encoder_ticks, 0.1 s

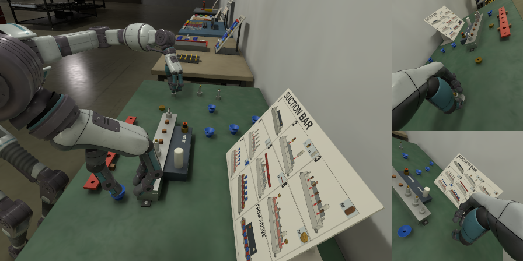R joints 134 48 -79 88 91 -70 5, 869 -207 183, 0 0 -100, 81 59 0, 18, tips 21 39 153, 34 77 154, 9 77 154. L joints 138 95 -95 105 107 -63 -28, 620 565 47, 0 1 -100, -82 57 1, 16, tips 22 -40 153, 34 -75 155, 9 -77 154. Torso joints 270. Base. Camera 1069 -444 497, -25 80 -54, 94 33 5
3568,2592,1152,3047,3084,1256,2101,18,21,39,153,34,77,154,9,77,154,3617,3124,965,3242,3260,1333,1734,16,22,-40,153,34,-75,155,9,-77,154,270,0,0,2048

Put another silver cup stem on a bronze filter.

3568,2592,1152,3046,3084,1256,2101,18,21,38,153,34,77,154,9,77,154,3613,3126,962,3243,3261,1342,1730,8,21,-44,153,34,-71,155,9,-73,154,270,0,0,2048
